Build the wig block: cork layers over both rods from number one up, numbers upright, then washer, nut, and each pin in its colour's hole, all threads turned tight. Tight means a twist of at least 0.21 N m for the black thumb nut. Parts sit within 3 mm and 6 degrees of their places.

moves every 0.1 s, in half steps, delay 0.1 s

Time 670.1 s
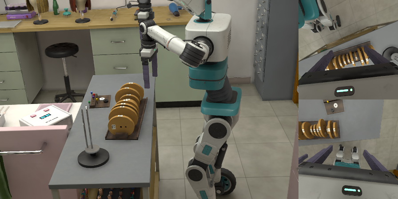C526 R482667768500600500526500596128e518613833 L488688685500600500474500403128e532634626

hold
R500494500 L500494500
R500482500e500482500 L500482500e500482500
R500470500e500466500 L500470500e498468499
R500468500e499466502 L500468500e498466499
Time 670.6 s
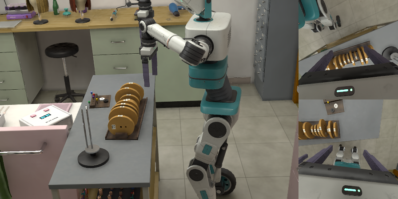C526 R482665768500600500526500596128e518612833 L488686685500600500474500403128e532633626

R500478500e499478502 L500480500e500478500
hold
R500500500
hold
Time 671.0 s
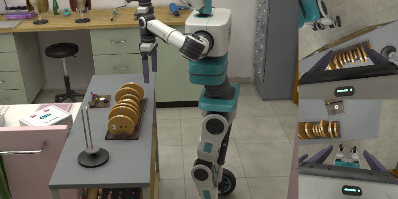C526 R482660768500600500526500596128e518606833 L488682685500600500474500403128e532628626

hold
hold
hold
L499500502502496501500
L494500506504492500500
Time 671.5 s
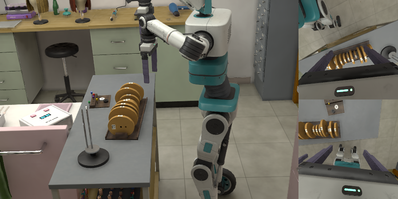C526 R483660768500600500526500596128e518606833 L488682685500600500474500403128e532628626

L488502509509486501500
L481502512512478503500e495526492
L474502515517470503500e494536491
L469502521521464501500e490536494
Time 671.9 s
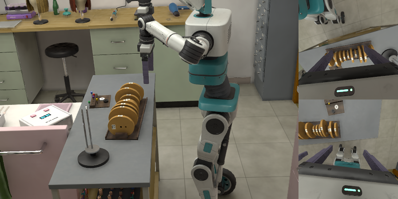C526 R483660768500600500526500597128e518606833 L484682687498600508488508401128e532631625

L463502526523460500500e486538496
L460502531524456499500e482544496
L455502538528452496500e478546498
L448500543530448493500e471548501
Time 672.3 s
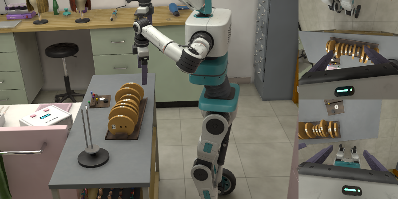C526 R483660768500600500526500596128e518607833 L476683693493597525520526405128e529640623

L445498551532448489500e462548505
L441496558533448485500e458550512
Re502498501 L440492564533446480500e451542519
L439490573532446478500e446532523
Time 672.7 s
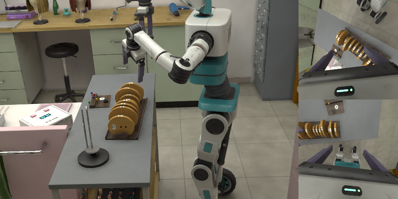C526 R483660768500600500526500596128e518606833 L463682705489589544558542430128e520651625

L439484580529448476500e436524531
L442484587528450473500e435516537
L445480590524452472500e434506542
L450478593522454471500e437494546
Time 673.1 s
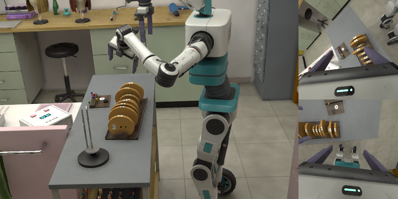C526 R482660768500600500526500596128e518607833 L450679723485580558587538469128e506658632

L453476596520456472500e440482548
L456474595514456473500e439472554
Re503504499 L460472593510456476500e444462557
L463472587511458479500e455452554
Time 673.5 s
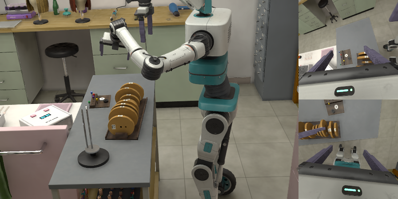C526 R482660768500600500526500596128e518606833 L440674742482576562597522500128e491654643

L465470580509458482500e463446552
L467470573507458485500e468442556
L467470564506460490500e476440554
L466470555504462493500e485438552
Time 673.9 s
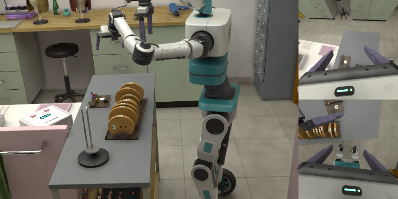C526 R483660768500600500526500596128e518606833 L432668760474576560594507532128e482642657

L467470546505462496500e492436547
L470468538506464499500e498442541
L472468530506468501500e502450534
L474470524508472502500e506452532
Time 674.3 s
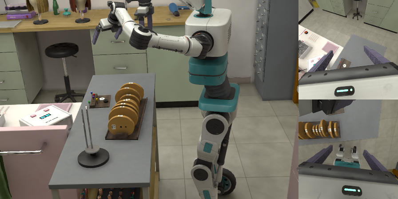C526 R483660768500600500526500596128e518606833 L424660771459575552580502561128e479628667

L475472518505476503500e509456527
L478474512505480503500e509464524
L485478509505484503500e508472517
L489484507503490502500e506482509
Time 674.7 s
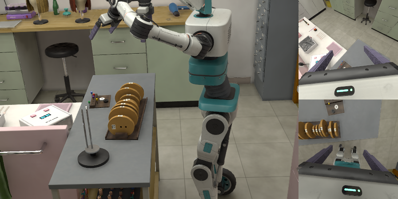C526 R483660768500600500526500596128e518606833 L419654775449572547568500574128e481618674

L493490503501494503500e503488507
Le501496503
L500500500
hold
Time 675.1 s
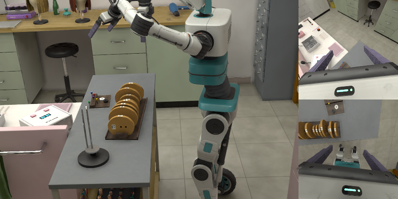C526 R483660768500600500526500596128e518606833 L417652776446571545565501576128e482615676

hold
R502496508502494501500
R505490519504486500500
R510482534509478501500 L500500500503500499500
R512478545512470503500
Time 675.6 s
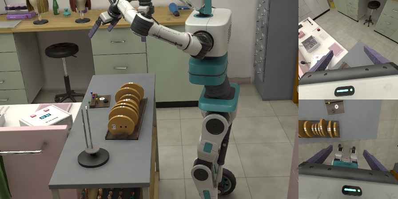C526 R483660769500600501523499597128e519606834 L417653775446571545565500576128e481616676

R514476551512466503500e520488521
R514476551513466501500e530476521
R514478551513464501500e533472518 L499498502
R514480551513464501500e537472520
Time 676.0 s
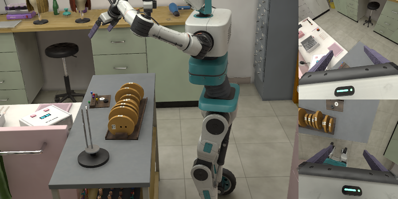C526 R485655779497600509500491600128e523603838 L417653775446570546565499576128e481616675

R514486551513466501500e537476520
R514490551516466501500e537478520
R512496552517466499500e534482521
R512500552515468498500e537484523
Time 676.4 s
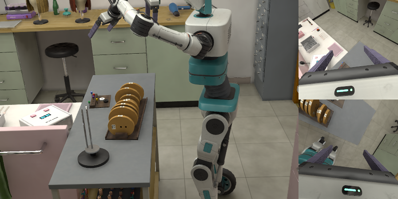C526 R488651791492598518473481594128e531597844 L417652776446570546565499576128e481616676

R514504551515468498500e531492526
R515508552515466498500e523502531
R515514552517466496500e530498528
R512518552517468496500e531496526
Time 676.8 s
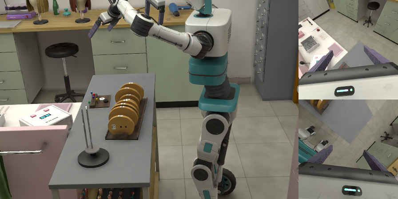C526 R491652804486595528447469579128e538596850 L417652776446570546565499576128e481616676

R514518551517468496500e523506531
R513518548515470495500e518514532
R510514537512476496500
R506508525508484498500
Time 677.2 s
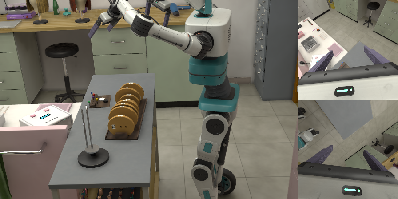C526 R494656815481592535428463559128e544597857 L417652776446570546565499576128e481616676

hold
hold
R500500500501500498500
hold
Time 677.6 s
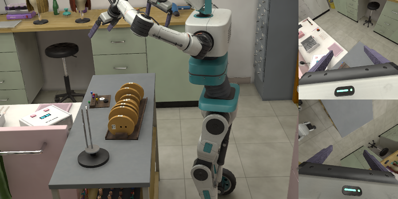C526 R495657818479591537424461552128e545598859 L417652776446570546565499576128e481616676

R500500500500500500500
hold
B500500496
B500500488
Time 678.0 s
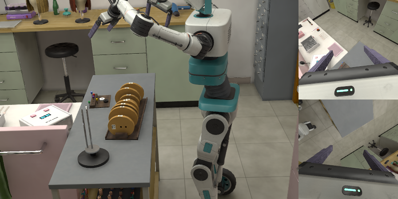C526 R495657818479591537424461552128e545598859 L417652776446570546565499576128e481616676

B501500479
L501500503 B501500470
B501500462
B502500455
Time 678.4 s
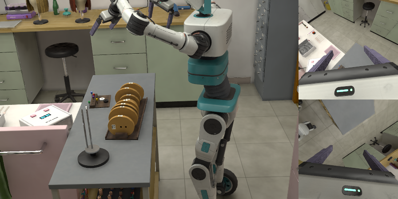C526 R500657824482591539428461557128e551598861 L419652788450570550570499571128e477616682

R502500501 B502500449
B502500442
L501500503 B502500436
R502500501 B502500432
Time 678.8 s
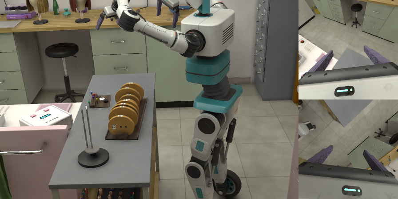C526 R512657836489591541439461569128e568598864 L426652814459571558581499558128e466616698

B502500428
B503500425
B503499422
B503499421
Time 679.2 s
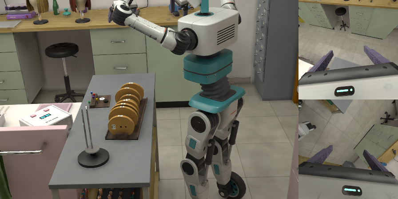C526 R532657848498591542456461581128e592598863 L443652846473571566592499539128e455616724

B502500420
B502500421
B503500423
B503500425
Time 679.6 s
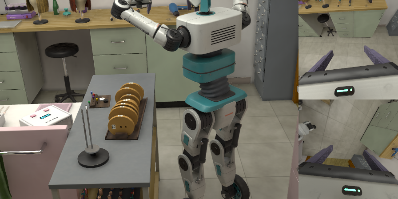C526 R556657856509591542477461589128e618598855 L469652876490571570599499515128e451616755

B502500428
B502500432
B502500438
B502500443
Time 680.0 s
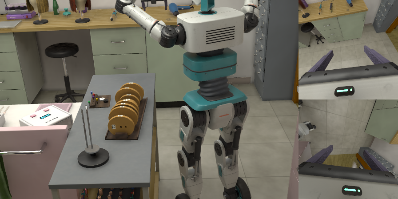C526 R578657858518591539497461592128e638598843 L498652897506571571600500493128e454616783

B502500450
B502500457
L498500499 B501500464
B501500472
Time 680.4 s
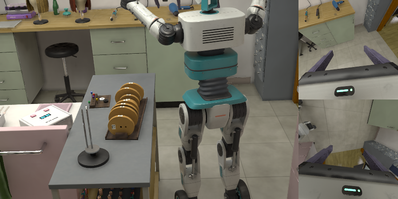C526 R593657857523591535511461592128e651598832 L519652907516571569598500478128e459616802

R498500499 B500500481
L498500499 B500500489
R497500501 L497500498 B499500496
B492500499
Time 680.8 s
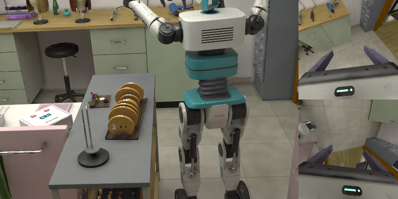C526 R598657856525591534516461591128e656598827 L527653909520571568596500473128e462616809

B482500499
B471500497
B461500495
B453500494
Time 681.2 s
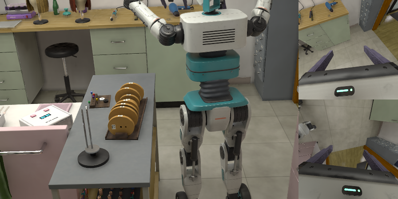C526 R600657847525591534516462591128e657598820 L529653900520571568596499472128e463616803

B447500494
B441500494
B437500493
B435501492
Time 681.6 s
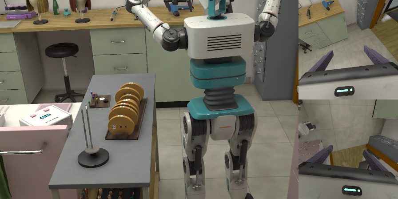C526 R605657822526591533518461591128e662598795 L536653877522571568595499470128e468616782

B435501492
B437500493
B440500493
B445501494
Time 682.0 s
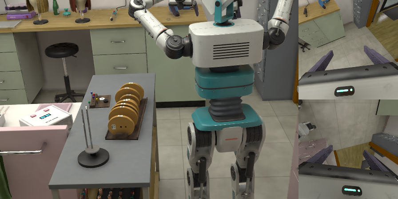C526 R611657792527591533520461590128e667598764 L543652848523570567595499468128e473616755

B452501495
B460500495
B469500496
B478500497
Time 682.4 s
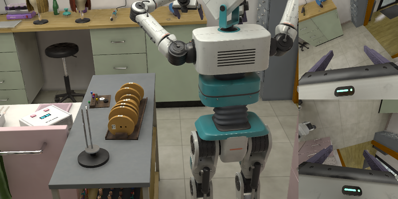C526 R615657771527590533522461590128e671598741 L547652828524570567594499466128e476616735

B489500499
B497500501
B501500506
B500500512
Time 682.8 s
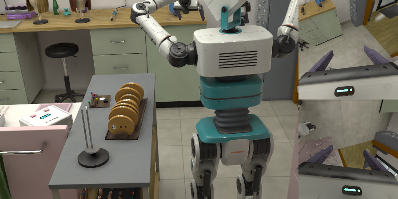C526 R615657767527590533522461590128e671598734 L548652824524570567594499466128e477616729

B499500518
B499500524
L498500499 B499500530
L497500501 B499500536
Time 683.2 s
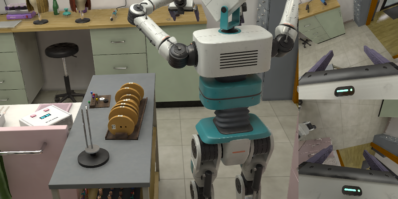C526 R610657768526591534517461591128e668598739 L540652822521570568596499471128e474616724

R498500499 B499500542
L498498499 B499500547
B499500551
R499500502 B499500556
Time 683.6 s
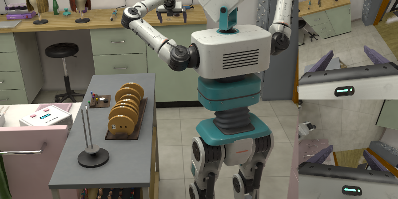C526 R595657771520591537504461592128e658598749 L518652814511570570599499486128e468616709

B499500561
L498500499 B499500565
B499500568
B499499572
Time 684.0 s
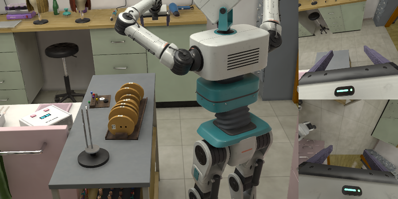C526 R575657771513591540486461591128e642598761 L491652798497570571600499505128e462616686

B499499575
B499500577
R498500499 B499500579
B499500581
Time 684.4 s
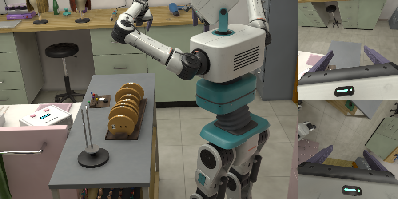C526 R552657767503591542465461585128e619598772 L463652773480570568596499528128e462616658

B498500582
B498500582
L501500498 B499500582
B499500583
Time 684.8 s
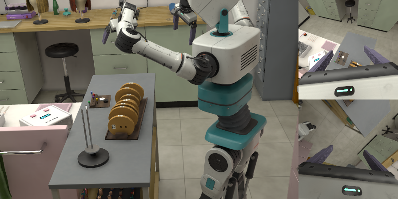C526 R528657755492591542444461573128e592598777 L441652739464570561586499552128e469616627

B499500582
B499500580
B499500579
B498500577
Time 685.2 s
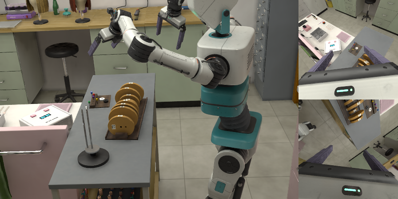C526 R508657738482591538427461557128e564598776 L428652700449570550570499572128e483616599

B498500574
B499500571
B499500568
B499500564
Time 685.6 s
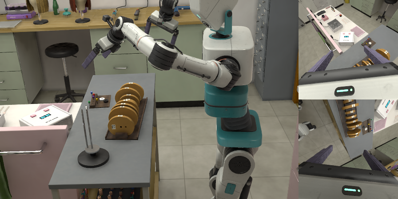C526 R496657721475591534417461541128e540598768 L425652668440570539554499584128e503616578

B499500560
B499500555
L499500502 B499500551
R501500503 B499500546
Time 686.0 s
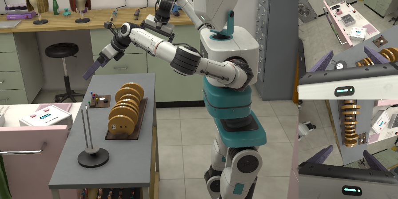C526 R488657702468591528411461523128e523598758 L429652635434570525535499594128e521616564

B500500540
B500500534
L499500502 B499500529
B499500524
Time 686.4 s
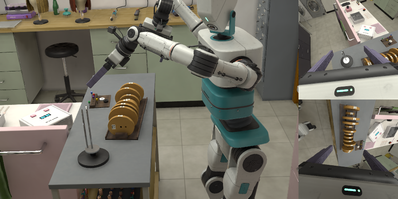C526 R484657690465591524409461512128e512598750 L434652617431570517524499597128e535616557

B500500517
L499500502 B500500511
R499500502
hold
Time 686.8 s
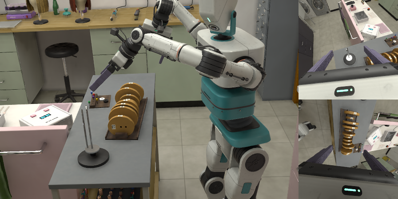C526 R483657685464591522408461508128e507598746 L437652610430570514519499598128e542616554

hold
hold
hold
R493512493499500497464 L514498504501504503460
R481528486497500493500 L532496508503508507460
